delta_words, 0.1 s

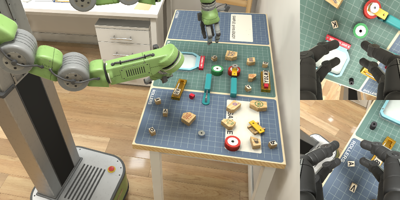R -25 771 973, -21 76 62, 94 0 33, 36, tips 18 -26 147, 18 26 147, -18 26 147, -18 -26 147. L 227 744 1190, 14 99 3, 20 0 -98, 37, tips 18 26 147, 18 -27 147, -18 -27 147, -18 27 146. Base. Camera 916, -4 68 73, 100 6 0

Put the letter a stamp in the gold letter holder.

R right 1 down 27 tipaway 0 open 1t500500500i500500500m500500500r500500500 L right 1 down 27t500501500i500499500m500500500r500501500
